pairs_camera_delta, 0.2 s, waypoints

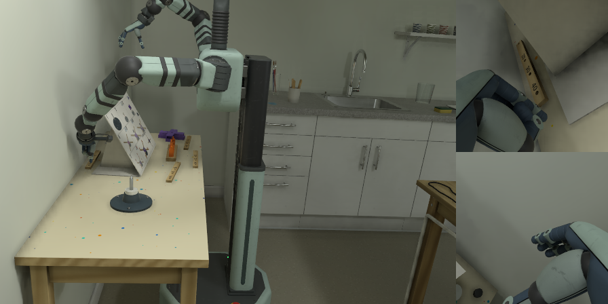R -440 -485 1870, -7 95 31, -99 -4 -9, 81, tips 13 -10 103, 18 89 104, 3 90 105, -11 90 102. L -531 33 1579, -11 93 34, 25 35 -90, 0, tips 18 -37 68, 14 -40 105, 5 -37 63, -8 -34 56. Base. Camera 620, 7 -95 -31

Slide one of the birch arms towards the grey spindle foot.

R: position x=+0 y=+0 z=+0 | L: position x=-8 y=+0 z=+22 rotation rx=+4.7 ry=-0.6 rz=+6.1 thumb thumb_x=+0 thumb_y=+1 thumb_z=+0 index index_x=+0 index_y=+0 index_z=+1 middle middle_x=+0 middle_y=+0 middle_z=+0 ring ring_x=+0 ring_y=+0 ring_z=+0 | base forward=+0 left=+0 turn_left=+0.0
